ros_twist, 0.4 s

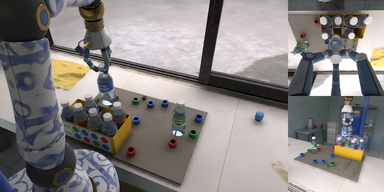R 386 198 320, 1 0 -100, 23 97 0, 24, tips 0 -21 146, 17 11 147, -17 10 146. Base. Camera -18 -388 748, 56 54 -63, 67 -74 -3

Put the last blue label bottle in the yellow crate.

twist: {linear: {x: -0.051, y: 0.008, z: -0.075}, angular: {x: 0.00, y: 0.00, z: 0.00}}
gripper: {position: 0.009}
thumb: {thumb_x: 0.000, thumb_y: 0.000, thumb_z: 0.000}
index: {index_x: 0.000, index_y: 0.000, index_z: 0.000}
middle: {middle_x: 0.000, middle_y: 0.000, middle_z: 0.000}
cmd_vel: {linear: {x: 0.000, y: 0.000}, angular: {z: 0.000}}
